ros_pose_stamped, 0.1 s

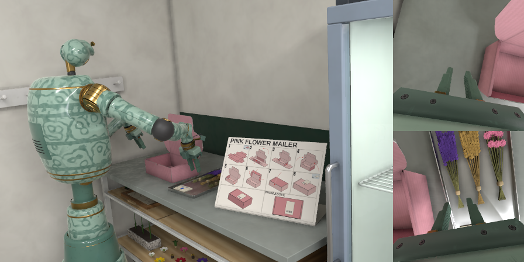R 460 -309 74, 25 3 -97, 6 -100 -1, 35. L 441 152 130, 42 -2 -91, -4 -100 0, 26. Base. Camera -663 -1778 635, 60 77 -20, 77 -63 -9
right_pose: {position: {x: 0.4603, y: -0.3094, z: 0.0742}, orientation: {x: -0.992, y: -0.031, z: -0.125, w: 0.011}}
right_gripper: {position: 0.0354}
left_pose: {position: {x: 0.4412, y: 0.1517, z: 0.1301}, orientation: {x: 0.976, y: -0.017, z: 0.217, w: 0.004}}
left_gripper: {position: 0.0264}
base: {forward: 0.0000, left: 0.0000, turn_left: 0.000}

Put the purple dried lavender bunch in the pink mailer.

right_pose: {position: {x: 0.4828, y: -0.3089, z: 0.0367}, orientation: {x: -0.991, y: -0.032, z: -0.128, w: 0.010}}
left_pose: {position: {x: 0.4407, y: 0.1516, z: 0.1302}, orientation: {x: 0.976, y: -0.017, z: 0.217, w: 0.005}}
base: {forward: -0.0001, left: 0.0000, turn_left: 0.000}
